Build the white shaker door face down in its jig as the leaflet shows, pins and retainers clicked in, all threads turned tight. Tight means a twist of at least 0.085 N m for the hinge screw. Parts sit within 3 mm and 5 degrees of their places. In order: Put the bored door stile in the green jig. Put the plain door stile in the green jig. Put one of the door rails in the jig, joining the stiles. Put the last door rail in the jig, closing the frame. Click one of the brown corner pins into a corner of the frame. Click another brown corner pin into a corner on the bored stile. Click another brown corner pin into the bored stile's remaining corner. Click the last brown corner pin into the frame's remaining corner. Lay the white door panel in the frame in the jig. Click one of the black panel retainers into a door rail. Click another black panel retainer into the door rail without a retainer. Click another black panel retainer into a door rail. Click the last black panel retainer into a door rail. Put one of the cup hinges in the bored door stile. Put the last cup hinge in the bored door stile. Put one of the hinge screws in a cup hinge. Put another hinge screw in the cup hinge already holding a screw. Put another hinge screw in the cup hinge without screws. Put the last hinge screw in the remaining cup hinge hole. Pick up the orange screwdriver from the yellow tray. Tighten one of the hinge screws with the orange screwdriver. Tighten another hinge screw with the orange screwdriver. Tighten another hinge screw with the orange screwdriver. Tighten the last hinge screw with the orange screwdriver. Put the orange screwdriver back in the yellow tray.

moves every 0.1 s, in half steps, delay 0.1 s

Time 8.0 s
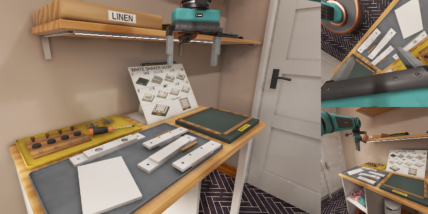C517 R520508375500600500402500481110

R543500522 B494518500
R545500521 B494518500
R545500521 B494518500
R543502520 B494518500
R541502522 B494517500
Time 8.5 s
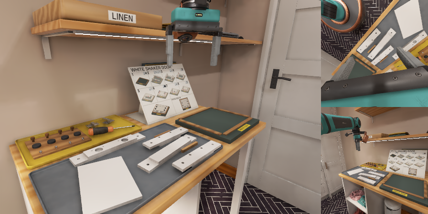C517 R520508375500600500402500481110

R541500522 B494517500
R541500522 B494517501
R541500522 B494517500
R539502520 B494516500
R539502520 B494515500
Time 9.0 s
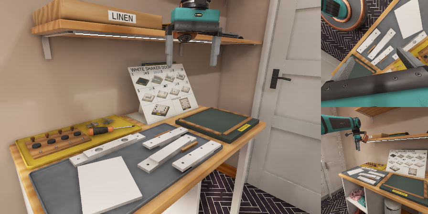C517 R519508375500600500402500481110

R537500517 B495515501
R537500517 B495515500
R535500519 B495515500
R533500517 B495514500
R531500516 B496513500
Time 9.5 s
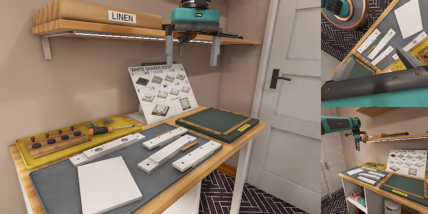C517 R520508375500600500402500481110

R529502516 B496512500
R529502516 B496512500
R528502514 B496511500
R526500511 B496511500
R524500511 B497510500
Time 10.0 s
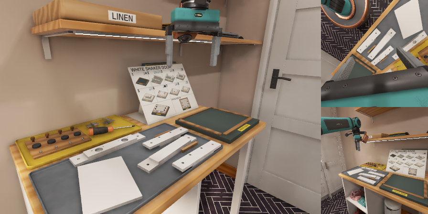C517 R519508375500600500402500481110

R522500510 B497509500
R518502510 B497507500
R518502510 B497507500
R517502507 B498506500
R513500507 B498506500
